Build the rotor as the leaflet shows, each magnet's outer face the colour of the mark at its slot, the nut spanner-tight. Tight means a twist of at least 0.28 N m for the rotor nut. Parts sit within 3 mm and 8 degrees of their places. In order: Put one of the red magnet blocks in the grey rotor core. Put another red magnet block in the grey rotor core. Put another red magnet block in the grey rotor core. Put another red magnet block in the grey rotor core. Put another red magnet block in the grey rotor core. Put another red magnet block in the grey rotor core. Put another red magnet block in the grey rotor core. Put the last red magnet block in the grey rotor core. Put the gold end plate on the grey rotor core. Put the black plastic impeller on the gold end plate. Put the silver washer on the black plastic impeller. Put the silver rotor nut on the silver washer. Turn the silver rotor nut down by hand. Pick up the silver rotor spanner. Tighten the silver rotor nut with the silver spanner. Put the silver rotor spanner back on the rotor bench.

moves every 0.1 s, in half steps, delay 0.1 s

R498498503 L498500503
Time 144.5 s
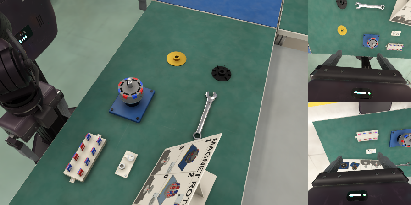C555 R441626319500600500541500591110e364547321 L499602418500600500459500409110e445538473

B502504494
R499498502 B506515480
B511528462
B515538448
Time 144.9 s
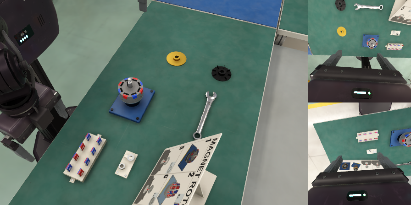C555 R438626319500600501546499589110e363547327 L502601414500600501454501411110e452539473

B517542443
B517540446
B513532456
L490496493 B508520473
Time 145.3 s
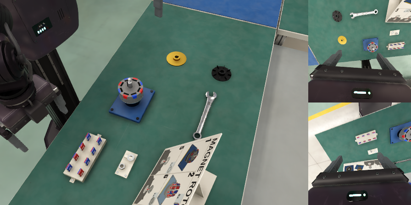C555 R436625324499600500560501580110e361547342 L515602407499600500440500420110e472539471

hold
hold
hold
hold
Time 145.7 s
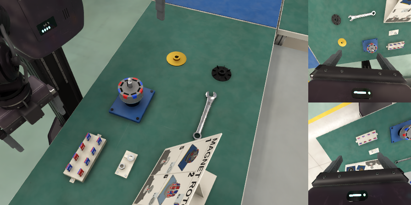C555 R434626323500600500561500579110e360547343 L514601405500600500439500421110e474538471

hold
hold
hold
hold
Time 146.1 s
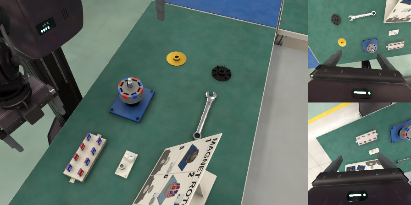C555 R435626323500600500561500579110e361547343 L515602405500600500439500421110e474538471

hold
R496498502500500500460 L499510514500500500460
R500498503500500500460 L506524529500500500460
R502498504498500499460 L512548551498498499460
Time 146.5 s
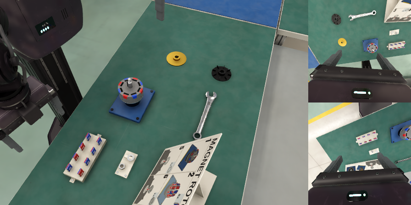C555 R434626323500600500561500579110e361547343 L515604407500600500439500421110e476539475

L516568571
R501498506500500500460 L517582582e541534579
R499498504500500500460 L516588583500498500460e538540574
R497500500500500500460 L514594579500498500464e549558572
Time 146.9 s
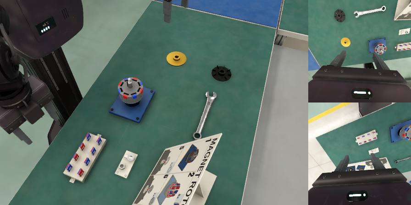C555 R435626324500600500561500579052e360547343 L519622424500600500440500420070e485547493

R497500500500500500463 L513598574500498500500e550566568
L513602571e547576561
L512604565e539576555
L511606560500498500500e534580549
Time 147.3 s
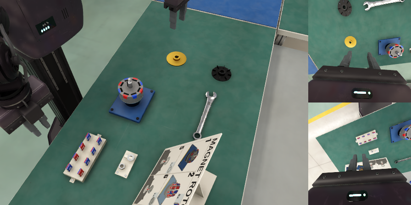C555 R435626323500600500561500579015e360547343 L522645439500600500441500419048e495563508

R497498500 L509608556e530586544
L508612550e526588536
L507614542e520584527
L505616531e519580514
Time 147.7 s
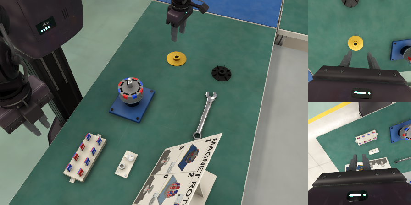C555 R435626323500600500561500579015e360547343 L525670450499600500442500419048e501583517

L502610521e517574507
L501588513501498498500e514558501
L499562504e512540494
L497536500e507518493
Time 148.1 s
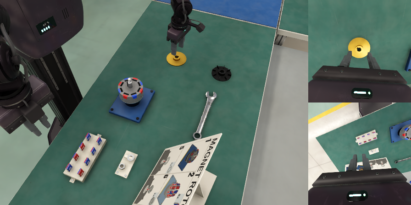C555 R435626323500600500561500579015e360547343 L525690453500600501442500418048e503596518

L497516500498500499500e502502497
L498504499e502498497
hold
hold
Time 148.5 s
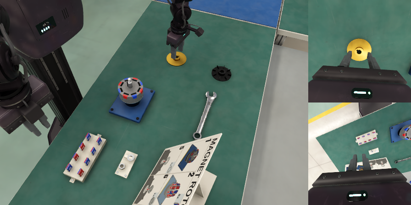C555 R435625323500600500561500579015e360547343 L525693453500600500442500418048e504597518

hold
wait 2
R496498502 L494496501
R494498501
hold
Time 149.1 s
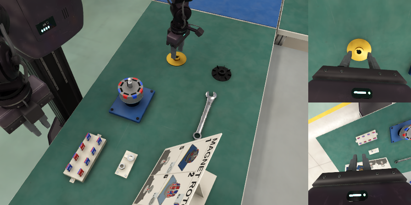C555 R435625323500600500561500579015e360547343 L525692453500600500442500418048e503597519

hold
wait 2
R494498498
R491496496500500497500
R487494491
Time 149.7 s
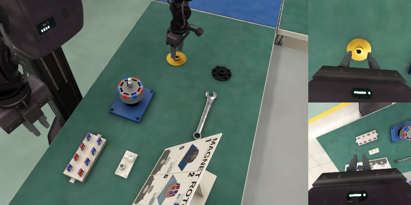C555 R434625323500600500561500579015e359547343 L525692453500600500442500418048e504597519

R482494484499500494500
R478494479500500493500e474506501
R475494477501498491500e469508505
R472494477500498490500e465512504
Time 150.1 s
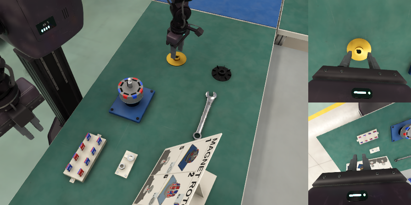C555 R430624319505600500561497579015e353549343 L525692453500600500442500418048e503597519

R468494477500498490500e460516501
R466496475499498487500e456518500
R466500475501496486500e451524499
R466504478502494484500e452530498
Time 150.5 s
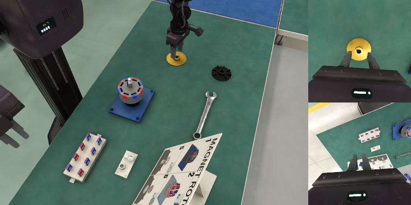C555 R424623314514599501559491581015e342554344 L525692453500600500442500418048e504597519

R469508482502492484500e451536496
R472514487503490482500e451542496
R477518491504486481500e454548496
R484520495502484480500
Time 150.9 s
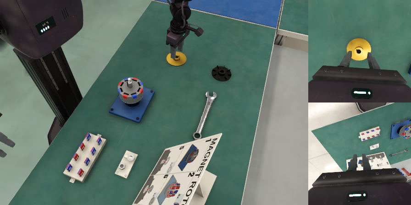C555 R418626310527596504551482584015e330564343 L525692453500600500442500418048e504597519

R493524503502482480500
R502530511504478478500
R513532517502474477500e474568481
R524530525500472476500e482572477
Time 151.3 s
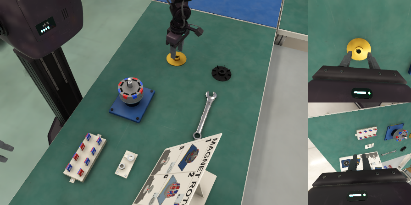C555 R417632311542590512533472590015e322578341 L525692453500600500442500418048e504597519

R533530533499470477500e492572474
R539530541499468477500e504572471
R545530547498466479500e513570468
R548530552499466482500e523564465
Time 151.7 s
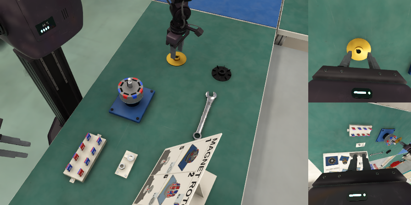C555 R426639318553581524505469595015e321593335 L525692453500600500442500418048e504597518

R551532556498466486500e532558459
R549530562498466489500e543548462
R545530564496466492500
R539530565492466494500e553534464 Le501500496
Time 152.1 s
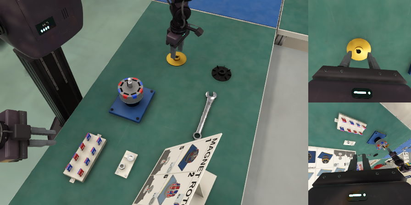C555 R437646331553577537477471593015e330604327 L525692453500600500442500418048e504597518

R536530566490464497500e557528465
R530528564488464499500e561510467 Le501502496
R524526559484464501500e561498470
R516526553483464503500e562490473
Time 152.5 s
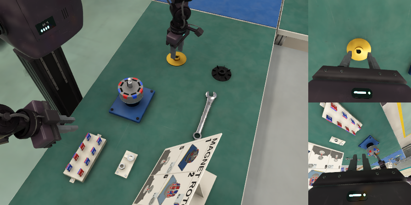C555 R445653344543579544452479585015e342607320 L525692453500600500442500418048e503597519

R509528546482464504500e561478477
R503526537479466505500e559470483
R497524528476468505500e555472486
R492524519475470507500e551466490
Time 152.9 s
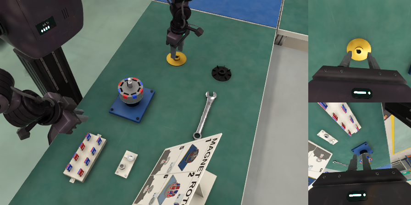C555 R447659354529587541431489571015e354601316 L525692453500600500442500418048e503597519

R488524506474472508500e549460494
R487520498474474508500e548458498
R484518491476478510500e542456501
R481514486477480508500e531456505
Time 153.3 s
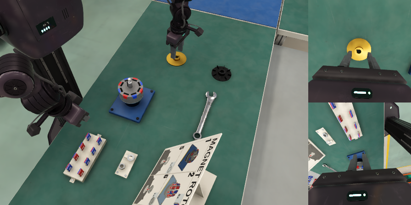C555 R445664355515595528418497556015e364592316 L525692453500600500442500418048e503597519

R480512480477482508500e525458506
R480508476479484509500e527462507
R482506477481486509500e524464508
R485504477483490507500e517466507
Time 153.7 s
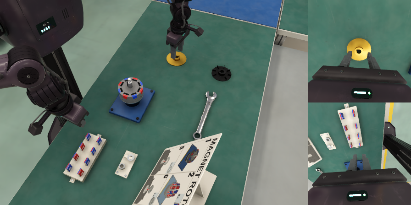C555 R441667350506599513411499545015e368583317 L525692453500600500442500418048e503597519

R485502477484492505500e516472509
R485500479486492505500e513480507
R487498483489494505500e513482507
R491498489493496503500e508484506
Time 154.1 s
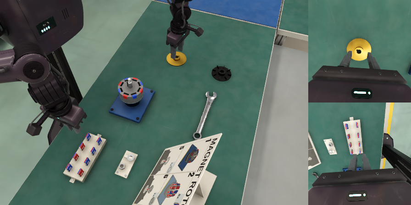C555 R438667345501600503408500539015e370578319 L525692453500600500442500418048e503597519

R493500493496498502500
hold
R497498500
hold
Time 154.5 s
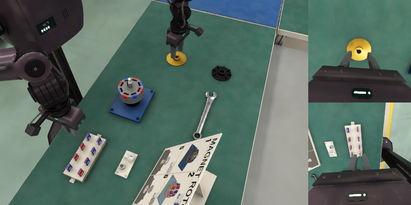C555 R438667344500600500408500538015e371577319 L525692453500600500442500418048e503597519

hold
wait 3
R497516500
R498538499
R498568499
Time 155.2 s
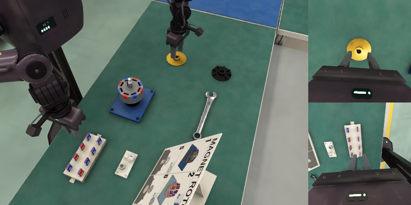C555 R438671344500600500408500538015e372579319 L525692453500600500442500418048e503597519

R500592500501500498500e530534490
R498588499
R498568499
R497542500e515536493
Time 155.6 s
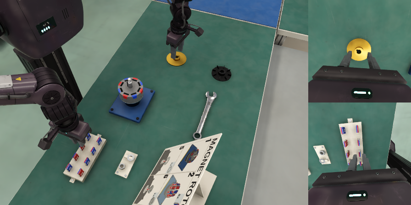C555 R438689343500600501408500538015e378586317 L525692453500600500442500418048e503597519

R497522500e505528494
R497508500e504514498
hold
hold
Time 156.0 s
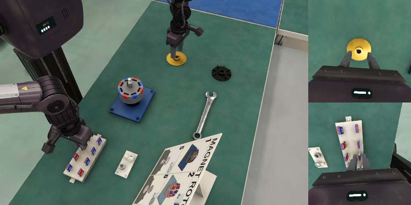C555 R438692343500600500408500538015e378590316 L525692453500600500442500418048e503597519

R497500500500500500485
R497500500
hold
hold
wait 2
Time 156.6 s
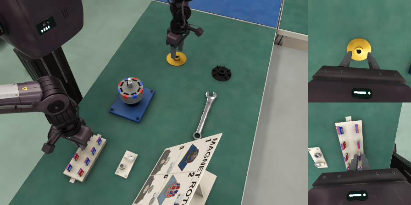C555 R438693343500600500408500538005e378590316 L525692453500600500442500418048e503597519

hold
hold
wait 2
R497482500
R497464500
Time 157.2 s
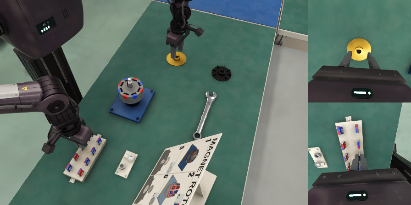C555 R438691343500600500408500538004e377589316 L525692453500600500442500418048e503597519

R499448502
R503436507500498500500
R516428529500486500500
R536428556500472500500e550456519
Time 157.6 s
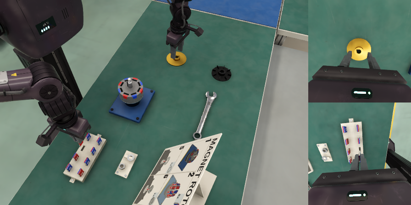C555 R439678346501600500406500534004e376584317 L525692453500600500442500418048e503597519

R554438579500462500500e580450529
R564452596500456500500e598454539
R568466604500452500500
R570474605500450500500
